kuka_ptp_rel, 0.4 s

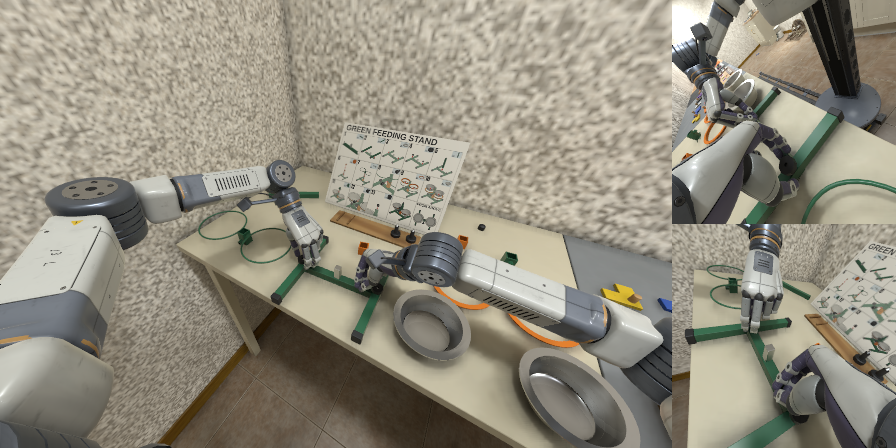R joints 69 31 -78 113 55 -60 60, 485 45 888, -16 30 -94, 87 49 1, 0, tips 16 41 124, 24 50 125, 6 47 122, -10 41 61, -21 40 55. L joints 92 44 -102 78 131 -83 -95, 531 213 890, -1 1 -100, 55 83 1, 38, tips 14 -21 124, 24 -73 126, 7 -73 126, -10 -40 63, -22 -40 57. Torso joints 632. Base. Head 14 39. Camera 132 21 1355, 76 19 -62, 24 -97 0

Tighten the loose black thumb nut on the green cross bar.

R: PTP_REL {A1 0.64, A2 0.02, A3 0.38, A4 0.25, A5 0.77, A6 -0.55, A7 0.03}
L: PTP_REL {A1 6.54, A2 11.74, A3 -6.82, A4 18.13, A5 -9.60, A6 28.65, A7 42.64}
L: GRIP(37.3)
L: SET_ring({ring_x 0.0, ring_y 0.1, ring_z 1.2})
SET_torso({t1 -6.6})
